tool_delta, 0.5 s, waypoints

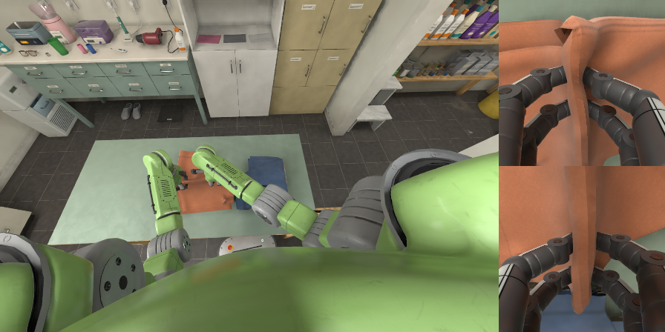R -166 789 325, -1 100 6, -12 -6 99, 4, tips 18 -6 146, 18 13 145, -18 9 147, -18 -10 146. L -337 788 305, -1 100 6, -12 -6 99, 4, tips 18 4 146, 18 -16 146, -18 -13 146, -18 7 146. Base. Head -12 63. Camera 867, 0 89 45, 100 0 0

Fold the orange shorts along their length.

R504502461493500500496t500528482i500464478m500458470r500538474 L504503461493500500496t500473483i500539476m500541473r500462472 B500500500
